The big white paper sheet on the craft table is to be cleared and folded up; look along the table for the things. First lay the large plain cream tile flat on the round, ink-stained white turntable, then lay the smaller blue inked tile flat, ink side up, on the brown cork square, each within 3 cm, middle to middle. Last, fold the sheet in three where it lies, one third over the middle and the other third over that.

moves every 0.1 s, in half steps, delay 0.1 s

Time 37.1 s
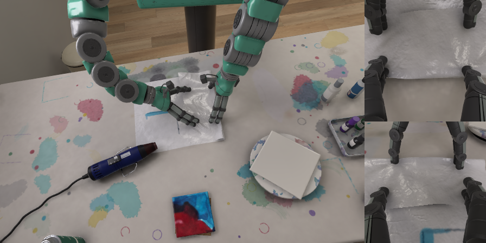C561 R491672361582557507512494401126t500425646i512574647m488574647e430584397 L511672363469595497498503600126t500575645i512426647m488426646e552557401

hold
Rm500497501 Lt500500501
hold
Lt500499501
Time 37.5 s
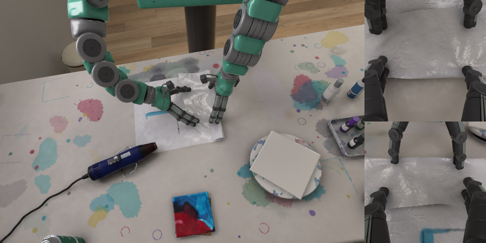C561 R491672361582557507512494401126t500425646i512574647m488574647e430584397 L511672363469595497498503600126t500576645i512426647m488426647e552557401

L502508502
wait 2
Lm500500499
L500502502
L494484501
L485466492
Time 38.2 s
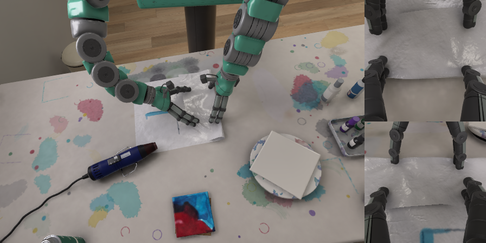C561 R491672361582557507512494401126t500425646i512574647m488574646e430584397 L511672363469595497498503600126t500575646i512426647m488426646e552557401

L475458464
L472464440
L478484426
L488508436
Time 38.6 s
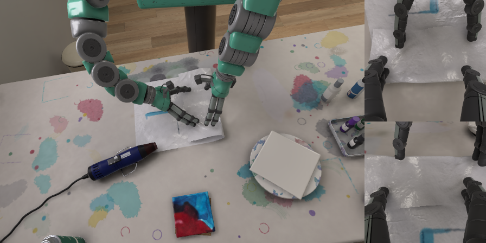C561 R491672361582557507512494401126t500425646i512574647m488574646e430584397 L507664355469595497499503600126t500575646i512426647m488426646e548554400

L507526463
L526534485
L538528501
L536516503
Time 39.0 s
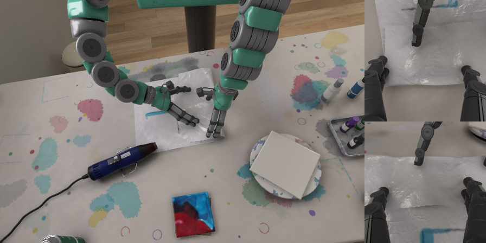C561 R491672361582557507512494401126t500425646i512574647m488574646e430584397 L510670348469595497499503600126t500575646i512426647m488426646e547562395

L524510501
Rt500502500 L512512500
L506514499t500501500m500500501
L504514499
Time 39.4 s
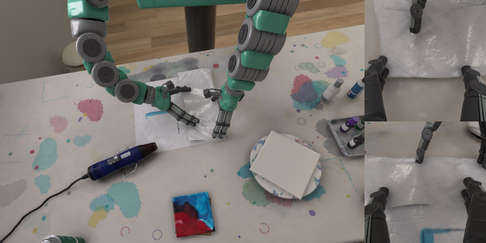C561 R491672361582557507512494401126t500425645i512574647m488574646e430584397 L513672348469595497499503600126t500575646i512426647m488426646e549562395

R498508500
L502504500m500499500
Rt500502501 L496486499t500499500
L487470506
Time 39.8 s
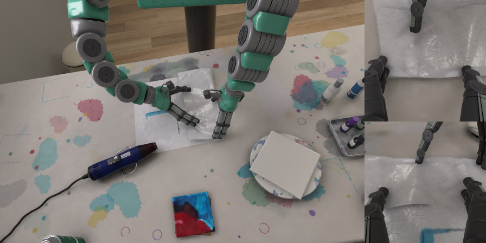C561 R491672361582557506512494401126t500425645i512574647m488574647e430584397 L513672348469595497498503600126t500575646i512426647m488426647e549563395

L478460529
Rt500502502 L472464555
L472476575
L473488583
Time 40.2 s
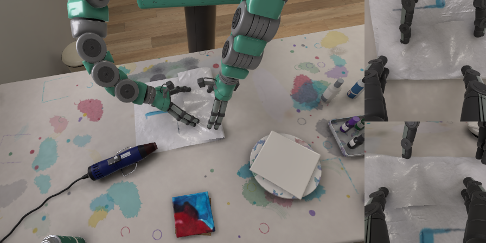C561 R491672361582557506512494401126t500425645i512574647m488574647e430584397 L509665356469595496499504600126t500575646i512426647m488426647e548555399

Rt500502501 L474498587
L477498580
Rm500498502 L485508571
L497520556
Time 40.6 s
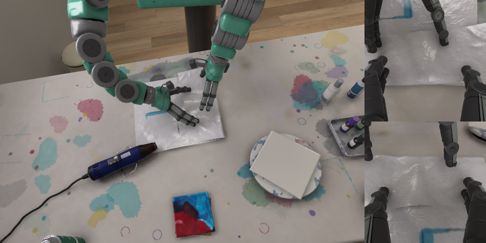C561 R491672361582557507512494401126t500425646i512574647m488574647e430584397 L504664373470595496499504600126t500575646i512426647m488426647e547548407

Rt500502500m500498501 L514528532
L528532514
L536522501
L534512501
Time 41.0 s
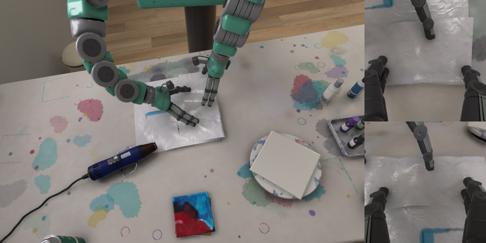C561 R491672361582557506512494401126t500425645i512574647m488574647e430584397 L507670379469595496499504600126t500575646i512426647m488426647e550550409

L522510501
L510512501
Rm500499500 L504514501
R496502499 L502514500
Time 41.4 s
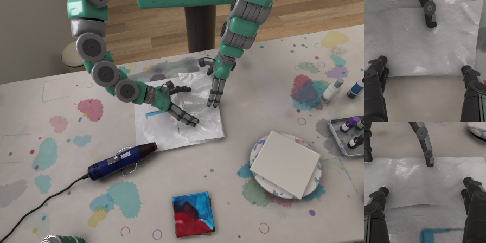C561 R491672361582557506512494401126t500425645i512574647m488574647e430584397 L511672379469595496499503600126t500575646i512426647m488426647e554552408

R490484501 Lt500501500
R482464500500502500500
R472448498504506499500t500500501
R466448497510512497500t500504500i500496500m500497500
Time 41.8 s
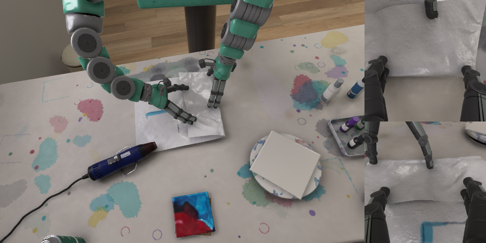C561 R488667361582557505511494401126t500427646i512574647m488573647e428581399 L511672379469595497498503600126t500575646i512426647m488426647e554553408

R462460499518518498500t500509500i500490500m500491500
R460474501525524497500t500510499i500489499m500489499
R462484499527526496500t500509499i500490499m500490499 Lm500501499
R464488499527526496500t500507499i500490499m500490499 L500502502t500501499
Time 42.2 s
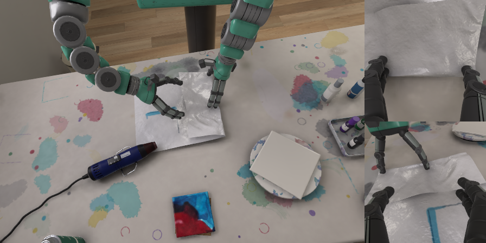C561 R480660361584555501494510401107t500437646i512562647m488561647e419575403 L511672379469595497498503600126t500575646i512426647m488426647e554553408

R466492499525526497500t500506500i500495500m500495500 L500482502
R466492499525528497500t500505500i500495500m500495500 L500454502
R466492499527528497500t500499501i500495501m500495501 L500426500
R466492499527526496500t500495500i500499500m500499500 L498410498t500499501m500499501
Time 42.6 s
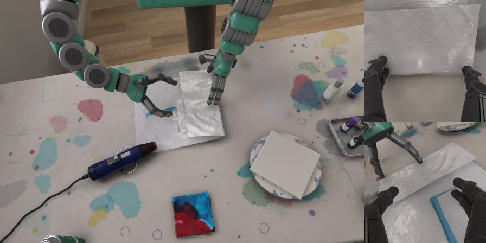C561 R474658361584554495478526406095t500443646i512555647m488555647e414574406 L511666379469595497499503600126t500576645i512426647m488427646e554549410

R468494500527526496500t500502500i500498500m500499500 L494406497
R467494502525526497500i500500499 L485412492503500496500
R467494502525526497500t500515500i500490500m500489500 L459428476501498490500
R466494499527526498500t500503500i500499500m500500499 L432454465504494484500
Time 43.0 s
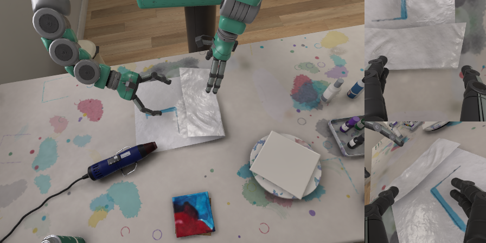C561 R467656361584553489462543418092t500444646i512553646m488553647e407572410 L509647378471596496499503600126t500575646i512426647m488425647e553536417

R466494499527528497500i500502500m500502500 L407478453505492480500
R466494499527528497500t500496499 L400492446503492478500
R466492501525526495500 L394498446501492476500
R467492502525526495500i500501500 L398504446501492476500
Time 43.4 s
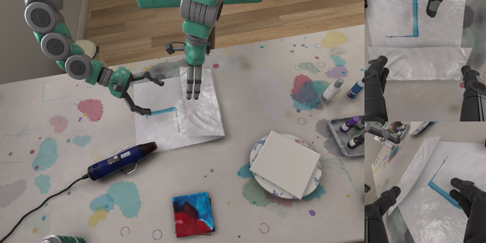C561 R459655361582554482448560439089t500446645i512553646m488553647e401570415 L489643367488599498493501600126t500575646i512426647m488426647e520535413

R468492500527526497500 L406518451501494480500
R470492500527526497500 L423536459500494484500
R468492500527526497500 L455562476
R466492499525528495500 L485574492501498496500
